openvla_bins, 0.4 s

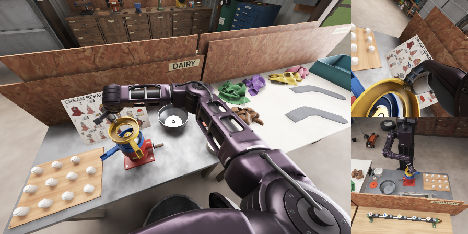R -276 18 528, 0 65 76, -82 -44 37, 0, tips 13 34 104, 19 44 105, 5 43 105, -8 36 47, -19 35 43. Base. Head -18 50. Camera 683, 0 -64 -77

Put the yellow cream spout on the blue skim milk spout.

130 138 138 117 145 118 0 128 128 128 128 128 128 128 128 128 128 128 128 128 128 128 128 128 128 128 128
